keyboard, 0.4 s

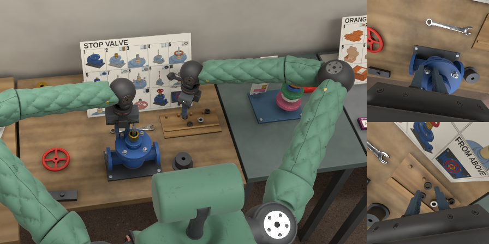R 163 1597 1301, -1 100 0, 34 0 94, 33. L -72 1511 1106, 1 100 -7, 99 0 15, 22. Base. Camera 2437, 8 79 61, 100 -10 0

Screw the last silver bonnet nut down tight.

L> a1 s2 q46 x2
